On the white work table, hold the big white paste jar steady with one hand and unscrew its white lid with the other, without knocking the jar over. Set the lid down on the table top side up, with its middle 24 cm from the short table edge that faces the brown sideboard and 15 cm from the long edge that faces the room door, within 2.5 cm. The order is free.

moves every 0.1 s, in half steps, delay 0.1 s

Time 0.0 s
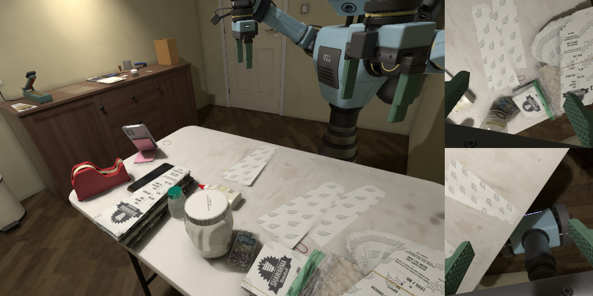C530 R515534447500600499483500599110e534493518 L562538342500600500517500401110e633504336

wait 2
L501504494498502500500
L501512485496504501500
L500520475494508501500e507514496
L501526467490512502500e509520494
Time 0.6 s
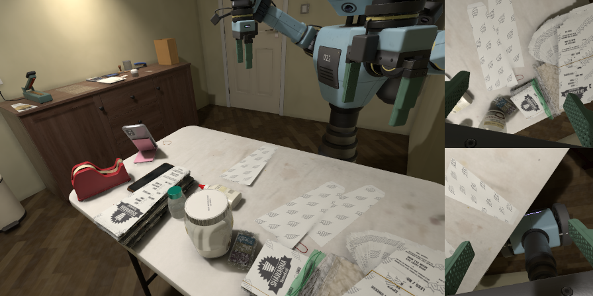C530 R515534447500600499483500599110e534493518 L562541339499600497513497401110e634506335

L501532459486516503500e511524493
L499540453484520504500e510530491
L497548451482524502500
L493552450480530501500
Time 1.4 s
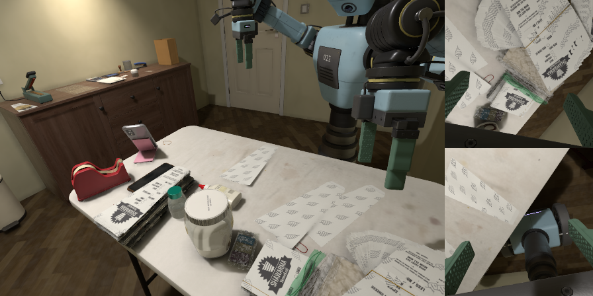C530 R515534447500600499483501599110e534492518 L557562319491595470470468410110e635524331

L453548474463556492500e475550489
L441540485461560491500
L427528496457564490500
Re500500502 L420520508452566488500e456544496
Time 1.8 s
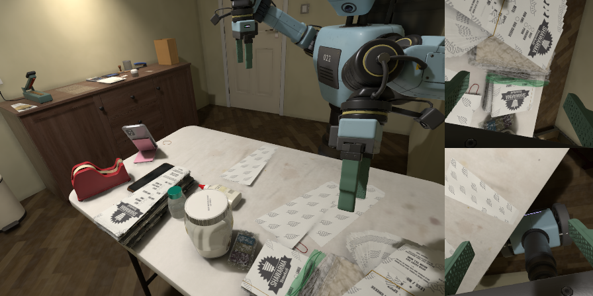C530 R515534447500600499483500599110e534493518 L545570316479584450434450444110e629535330

L414508520450566487500e452528497
L413492530445566486500e451524501
L417486540443560484500e451520501
L426482544445556486500e452510505
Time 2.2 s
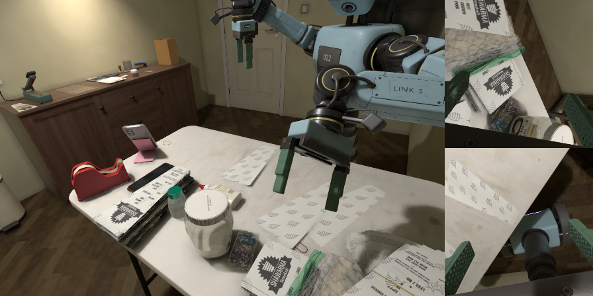C530 R515534447500600500483500599110e534492518 L525570323456562434414449509110e618541330

L431474547445552486500e458504504
L438470551446548488500e460500505
L443466554448542489500e462496505
L451466554451538491500e464494506
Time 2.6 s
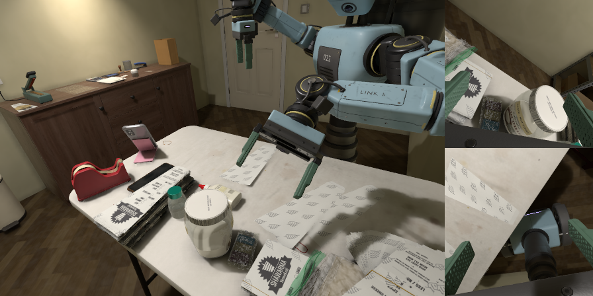C530 R515534447500600500483500599110e534492518 L513564333440542432420466550110e609541331

L459468553453534492500e472492504
L466470549457528493500e476492503
L473472543464522496500e475490506
L478478538470518497500e481494504
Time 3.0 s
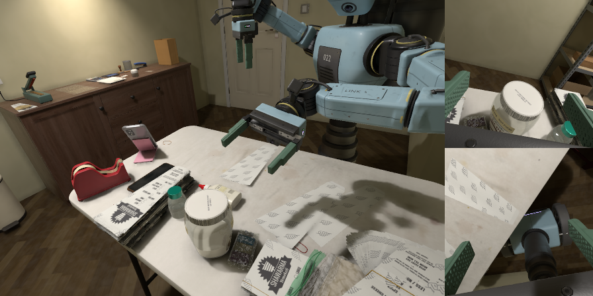C530 R515534447500600499483500599110e534492518 L506557344427524436432490573110e603539332

L484482528479514497500e486492503
L490490519485510499500
L496494509
hold
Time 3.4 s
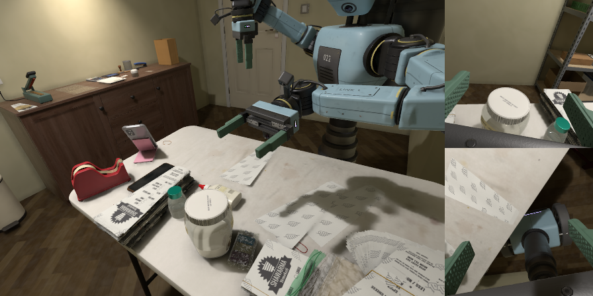C530 R515534447500600499483500599110e534493518 L503555348423517439438500579110e601538333

L500500498500500500500
hold
hold
R500502500500520500500
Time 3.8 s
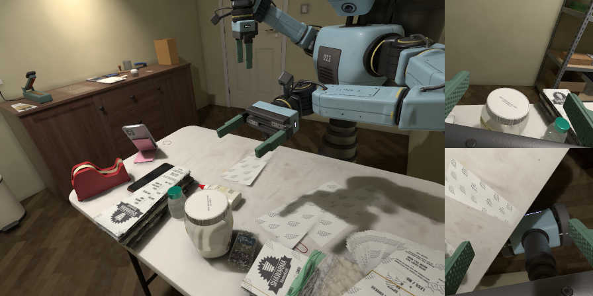C530 R515534447500600499483500599110e534493518 L503555348422517439438500579110e601538333

R498506499500542500500
R498510499500566500500
R498512499500586500500
R498512499500594500500e512482497
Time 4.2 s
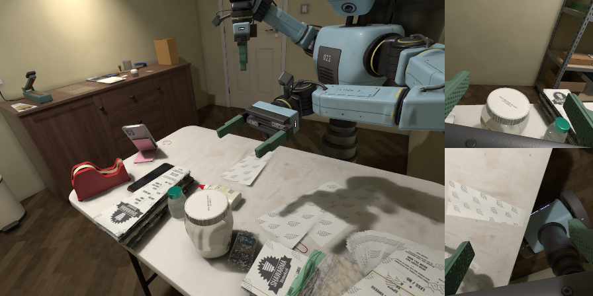C530 R515536447500600500528500596110e535491518 L503555348423517439438500579110e601538333

R497512497500596500500e513480495
R497512497500596500500e513482495
R496512499500596500500
R496512499500596500500
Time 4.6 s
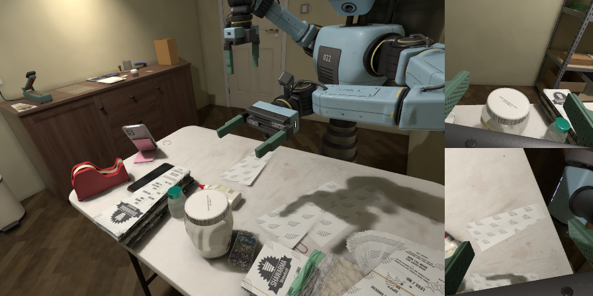C530 R514539446500600500584500554110e538487517 L503555348423517439438500579110e601538333

R498512499500596500500
R498512499500596500500
R495512497500596502500e518480490
R497512497500596502500e520478487
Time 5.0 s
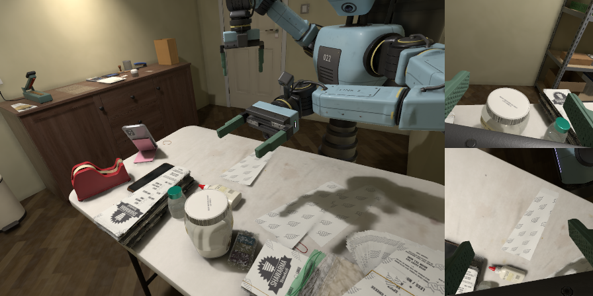C530 R514541446500600500599500485110e541484515 L503555348423517439438500579110e601538333

R498512499500594500500e519482485
R498514499500594500500
R496512499500592500500
R498510499500576500500
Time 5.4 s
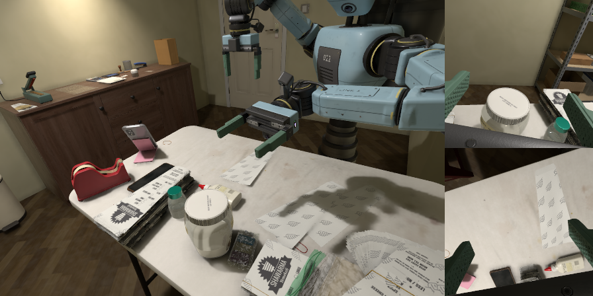C530 R513544445500600500566500425110e545481512 L503555348423517439438500579110e601538333

R498506499500556500500
R500504498500530500500
hold
hold
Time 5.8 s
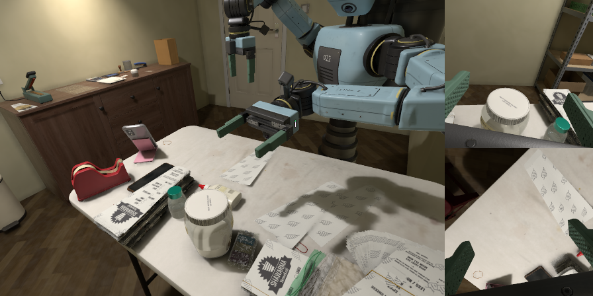C530 R513545445500600500544500410110e546480511 L503555348423517439438500579110e601538333

R500500500500516500500 L497520497
R500500500500534500500 L492544492
R500500500500554502500 L485570487
R500498500500570502500 L482588486
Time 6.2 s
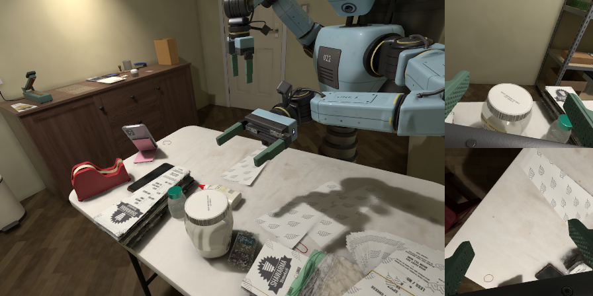C530 R513545445500600500522500402110e547479510 L501563346423517439438500579110e600541333

R500498500500576500500e509492494 L482596484
R500500500500578500500e500498500 L479596482
R499502502500578500500e500500500 L475594481
R500500500500578500500e499502502 L472592478
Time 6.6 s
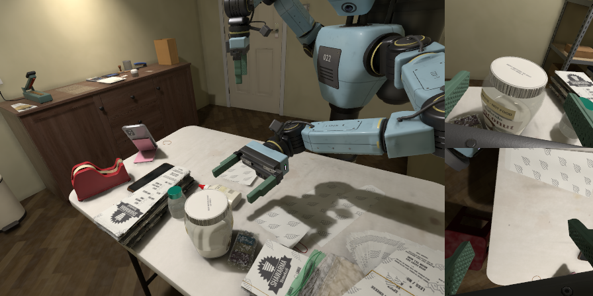C530 R513545445500600500458500409110e549478509 L496586342423517439438500578110e596548335

R502500500500578500500 L464580469
R500500500500578500500e500500500 L455566463
R500500500500578500500 L452544462
R498500500500578500500e498502500 L457524465500500498500
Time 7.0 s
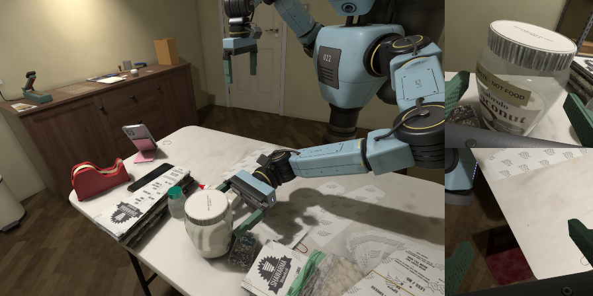C530 R513545445500600500415500447110e549477509 L486599334423517439438500578110e589554340

R500500500500578500500 L470508476
R500500500500576500500 L483502488
R500500500500564500500 L493500496
R500498500500546500500 L497500497500500500460
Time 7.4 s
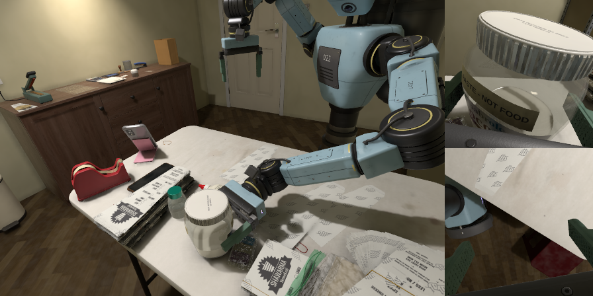C530 R513545445500600500400500491110e551476507 L483600331423518439438500578110e587555341

R500500500500524500500 L497500497500500500460
R500500500 L497500497500500500460
L500500498500500500490
L500500500500500500490
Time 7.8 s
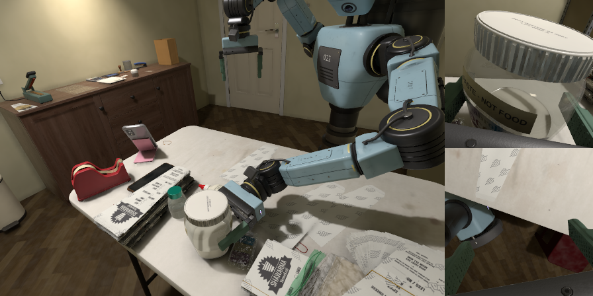C530 R513545445500600500400500502110e552475507 L482600331423518439438500578099e586555341

L500500500500500500490
L500500500500500500490
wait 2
L500486500
L501468504e501480494
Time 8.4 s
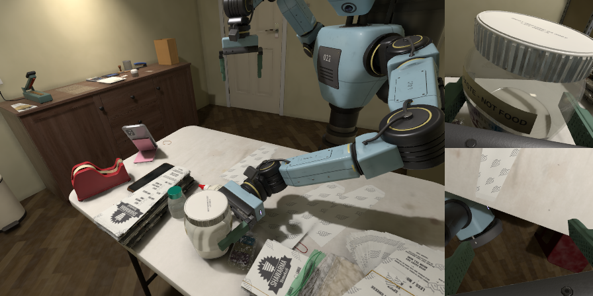C530 R513545445500600500400500501110e552475507 L483599331423518439438500579098e587555341

L501440520500504500500
L502426545500508500500
L503434573500516502500
L504454596499524502500
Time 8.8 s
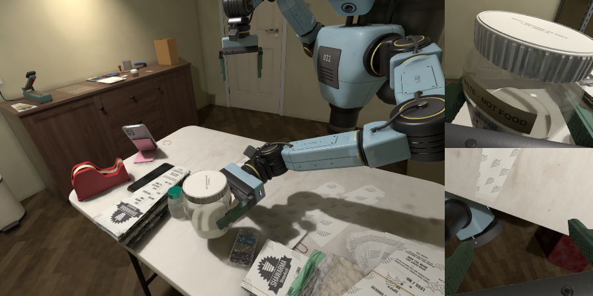C530 R513545445500600500400500501110e552475507 L483586340419518444443500582098e589549339

L504474608498528500500
L505486612500530500500
L506494614500530500500e489498505
L508498613500530500500e483498508
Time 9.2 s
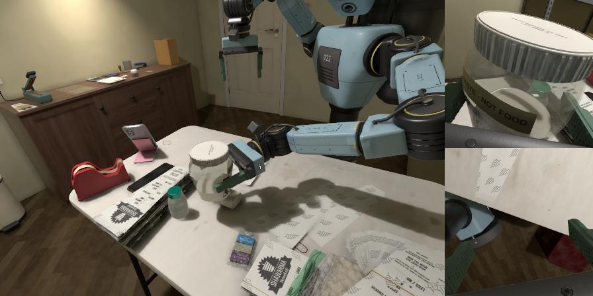C530 R513545445500600500400500501110e552476507 L485582364409518463462500593098e588548339

L506498614500530500500
L508500615500530500500
L508500613500530502500
R498502499 L508500613500530502500
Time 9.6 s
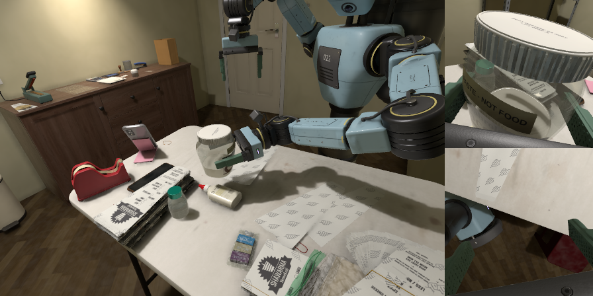C530 R513545445500600500400500501110e552475507 L487582391402517486486500599098e584550341

R490512490 L508500615500530500500e466506522
R477524481 L510504615500528500500e463506525
R462542468e464550469 L510508613500528500500e462510529
R452556460e451570466 L511520610500530500500e464518531
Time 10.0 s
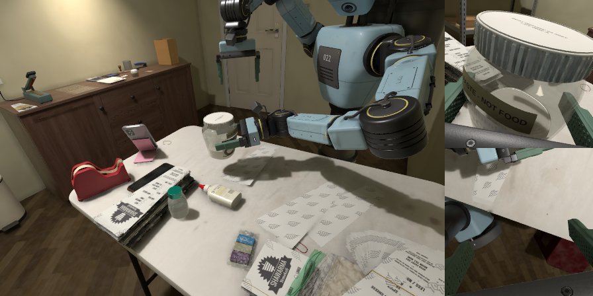C530 R508550441500600500400500502110e548481502 L489583413402517505505500600098e576552347

R452566460e451580464 L509536601500528500500
R457570465e457580467 L510550586500522500500
R464574469e463580474 L507556558500512500500
R470572476e469576481 L505556530500504500500
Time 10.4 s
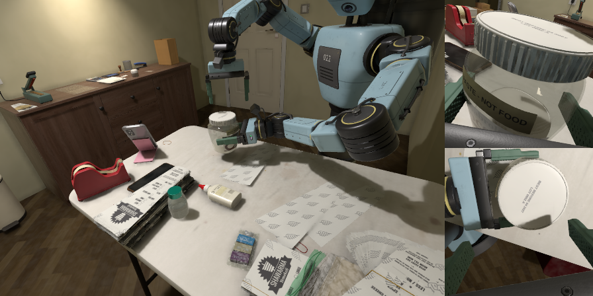C530 R498565433501600500400501502110e538499495 L491593431404517520521500598098e570559355

R482556484e480554486 L502544510
R492536492 L500528502
R495516497 L500510500
hold
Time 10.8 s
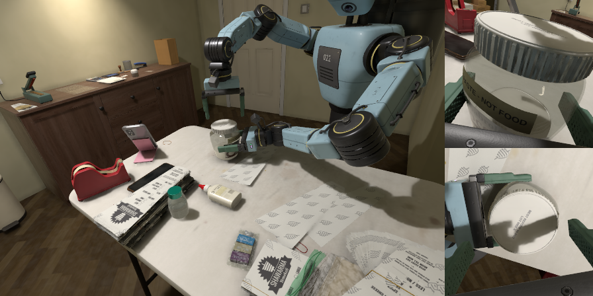C530 R496574431500600500400500502110e535507493 L491599432404517521521500598098e570563357

hold
hold
R498510499500506502500
R493520497500514502500
R493534497500522500500
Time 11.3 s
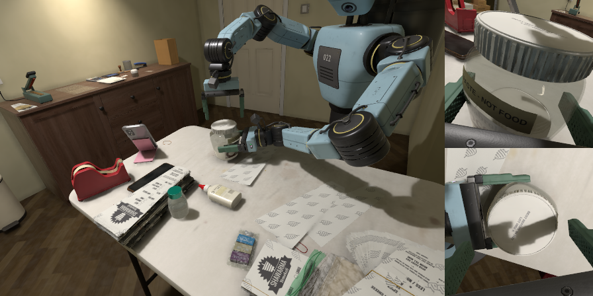C530 R495575431500600500400500505110e535508492 L491599432404517521521500598098e570563357

R496540499500526500500
R498534500500518500500e492522502
R500522500500508500460e491520506
R500512500500502500460
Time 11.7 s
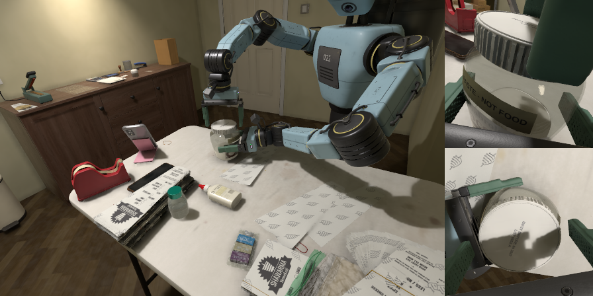C530 R494583431500600500402500519110e534513492 L491599432404517521521500598098e570563357

R500506500500500500460
R502502500500500500460
R502502500500500500490
R502502500500500500490
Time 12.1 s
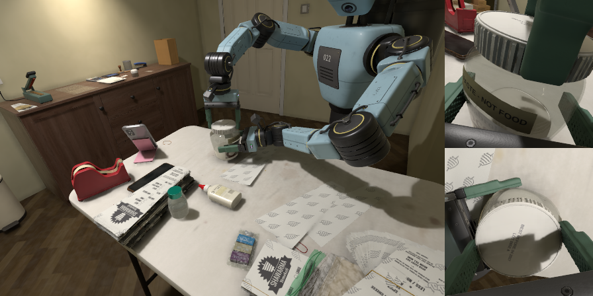C530 R494583431500600500402500520089e534513492 L491599432404517521521500598098e570563357

R500502500500500500490
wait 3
R502502500500476500500
R502502500500450500500
R500502502502414500500
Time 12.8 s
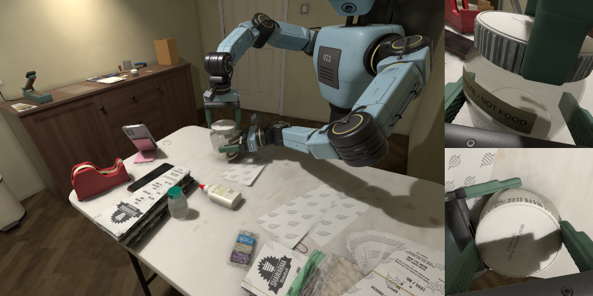C530 R494583431500600500400500509089e533513492 L491599432403517516516501599098e569564358

R500502502502386500500
R500502502502376500500
R500502502501378498500
R500502500502386500500
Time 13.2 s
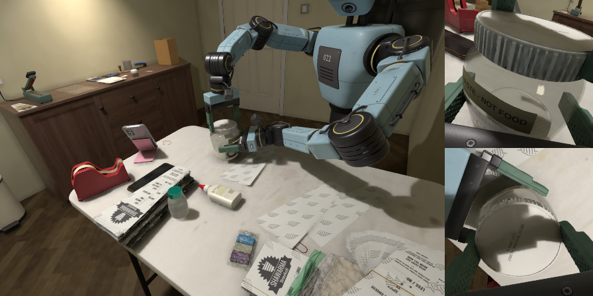C530 R494583431500600500434500425089e532516494 L491599432404517520521500598098e570563357

R500502500502388500500
R500502500502388500500
R500502500502386500500
R500502500502386500500
